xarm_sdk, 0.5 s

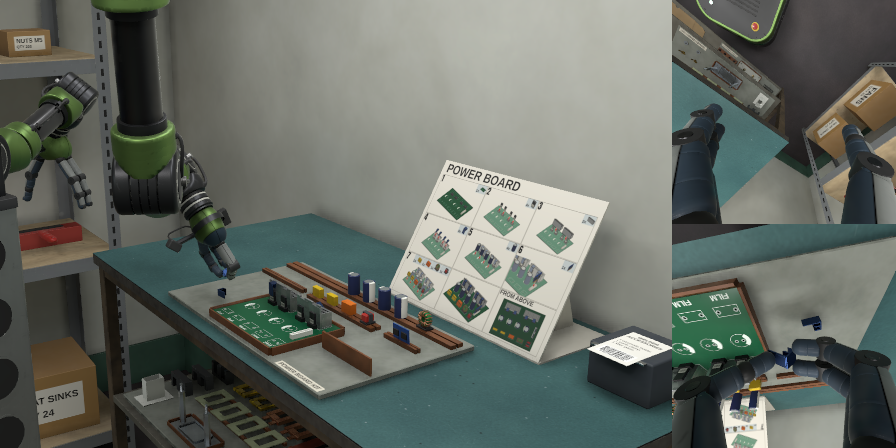R 425 -19 69, 35 -9 -93, 31 95 3, 16, tips 0 -17 129, 12 16 131, -12 15 130. L 324 412 175, 0 0 -100, -35 94 0, 126, tips 0 75 145, 12 -74 147, -12 -74 147. Base. Camera -685 -1256 654, 73 63 -28, 65 -76 0
right.set_servo_cartesian([424.6, -19.1, 69.3, 178.3, 21.3, 161.4])
right.set_gripper_position(107)
right.move_thumb(0.0, -17.2, 129.5)
right.move_index(11.5, 16.1, 131.1)
right.move_middle(-11.5, 15.3, 130.0)
left.set_servo_cartesian([323.7, 412.3, 174.8, 180.0, 0.1, -159.8])
left.set_gripper_position(850)
left.move_thumb(0.0, 75.2, 145.4)
left.move_index(11.5, -74.1, 146.5)
left.move_middle(-11.5, -74.1, 146.5)
base.move(0.0, 0.0, 0.0)

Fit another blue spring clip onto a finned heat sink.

right.set_servo_cartesian([437.3, -77.5, 86.0, 153.8, 24.7, 114.9])
right.set_gripper_position(6)
right.move_thumb(0.0, -13.2, 126.5)
right.move_index(11.5, 12.6, 129.7)
right.move_middle(-11.5, 15.3, 131.0)
